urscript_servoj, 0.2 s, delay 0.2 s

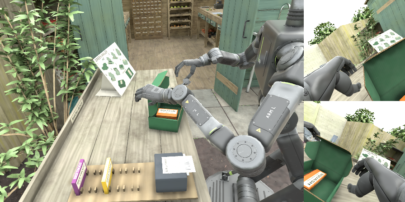R joints 11 47 -27 135 11 -51 55, 435 -151 1043, 46 34 -82, 85 9 51, 36, tips 15 21 124, 21 72 125, 4 72 125, -13 73 122, -27 75 109. L joints 35 48 -45 114 11 -40 61, 546 160 1055, 54 -31 -79, -80 10 -59, 36, tips 15 -21 124, 21 -72 125, 3 -72 125, -13 -73 122, -27 -75 110. Torso joints 393. Base. Camera 264 904 1519, 28 -81 -51, -96 -29 -5
servoj([0.1855, 0.8228, -0.4787, 2.3495, 0.1960, -0.8935, 0.9553]) # right
rq_move(158) # right
set_thumb([0.015, 0.021, 0.124]) # right
set_index([0.021, 0.072, 0.125]) # right
set_middle([0.004, 0.072, 0.125]) # right
set_ring([-0.013, 0.073, 0.122]) # right
set_little([-0.027, 0.075, 0.109]) # right
servoj([0.6043, 0.8406, -0.7804, 1.9962, 0.1880, -0.7051, 1.0598]) # left
rq_move(158) # left
set_thumb([0.015, -0.021, 0.124]) # left
set_index([0.021, -0.072, 0.125]) # left
set_middle([0.003, -0.072, 0.125]) # left
set_ring([-0.013, -0.073, 0.122]) # left
set_little([-0.027, -0.075, 0.110]) # left
set_torso([0.393])
set_base([0.000, 0.000, 0.0000])

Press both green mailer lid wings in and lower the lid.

servoj([0.3574, 0.7567, -0.5282, 2.1209, 0.1722, -0.7640, 0.8962]) # right
rq_move(159) # right
set_ring([-0.012, 0.072, 0.122]) # right
set_little([-0.028, 0.074, 0.109]) # right
servoj([0.6066, 0.8407, -0.7807, 1.9966, 0.1903, -0.7070, 1.0590]) # left
set_middle([0.004, -0.073, 0.125]) # left
set_ring([-0.013, -0.073, 0.121]) # left
set_torso([0.392])
